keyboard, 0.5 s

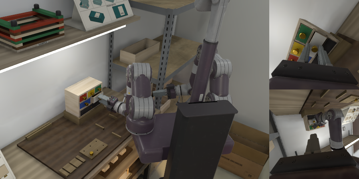R 191 831 1364, -97 26 5, -6 -1 -100, 0. L -135 905 1380, -83 0 56, 17 96 24, 30. Base. Camera 1042, 4 51 86, 100 -8 0

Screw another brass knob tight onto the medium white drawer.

L> a1 i37 l25 x13
